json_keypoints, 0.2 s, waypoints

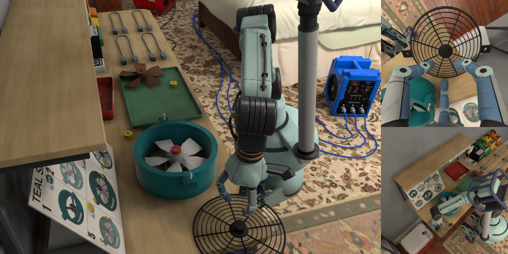R 257 482 117, 0 -1 -100, 88 47 0, 45, tips 0 -30 146, 26 15 147, -27 15 147. Base. Camera 529 974 772, -22 -75 -62, -96 27 1
{"arm": {"points": [257.1, 482.9, 236.6, 229.0, 466.2, 116.7, 285.9, 496.9, 116.5], "thumb": [0.0, -30.3, 146.4], "index": [26.1, 15.0, 146.8], "middle": [-26.6, 15.1, 146.6]}, "base": [0.0, 0.0, 0.000]}

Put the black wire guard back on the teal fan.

{"arm": {"points": [255.0, 488.7, 197.6, 227.9, 471.1, 77.6, 283.0, 504.8, 77.6], "index": [26.0, 15.0, 146.9], "middle": [-26.1, 15.9, 146.9]}, "base": [-0.1, 0.1, 0.000]}
